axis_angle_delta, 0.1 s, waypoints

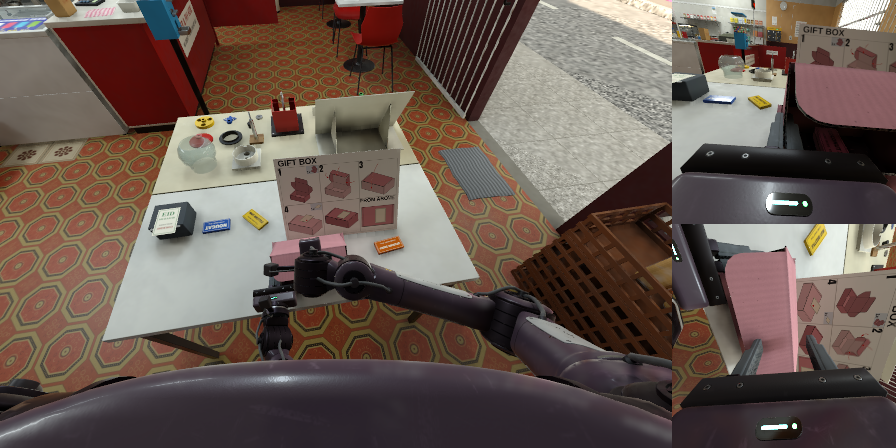R 433 63 202, 59 10 -80, 79 13 60, 62. L 441 182 112, 98 16 -10, 16 -99 0, 2. Base. Head 0 55. Camera 126 0 795, 57 0 -82, 0 -100 0

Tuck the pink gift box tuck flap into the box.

right position: 0.8 0.2 -2.0; rotation: 0.26 -0.95 0.18 2.2; gripper: 6.3
left position: 0.0 0.0 0.1; rotation: -0.50 0.80 -0.32 0.7; gripper: 0.0
base: 0.0 -0.1 0.0
head: -1.0 0.0
